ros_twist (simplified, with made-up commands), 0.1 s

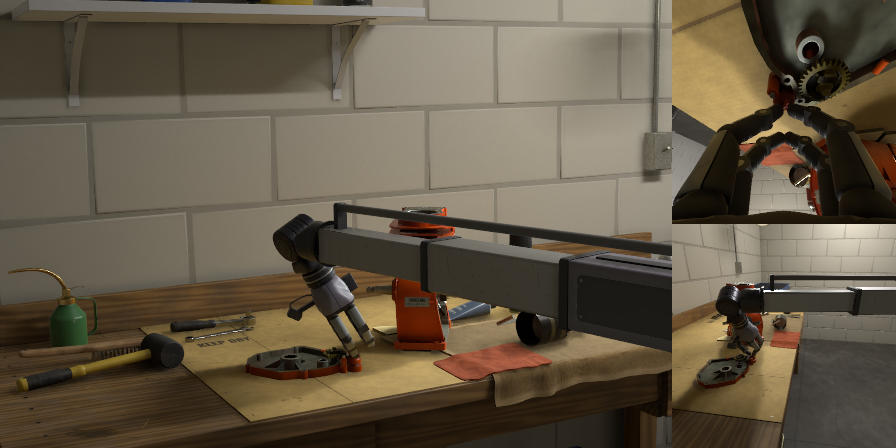R 775 -592 49, -40 -25 -88, 52 -86 0, 3, tips 18 -8 147, 18 12 147, -18 6 146, -18 -6 146. Camera 246 1074 531, 32 -94 -14, -95 -32 -2

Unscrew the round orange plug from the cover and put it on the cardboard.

twist: {linear: {x: 0.023, y: -0.013, z: -0.001}, angular: {x: 0.00, y: -0.01, z: 1.86}}
gripper: {position: 0.000}
thumb: {thumb_x: 0.000, thumb_y: 0.000, thumb_z: 0.000}
index: {index_x: 0.000, index_y: 0.000, index_z: 0.000}
middle: {middle_x: 0.000, middle_y: 0.000, middle_z: 0.000}
ring: {ring_x: 0.000, ring_y: 0.000, ring_z: 0.000}
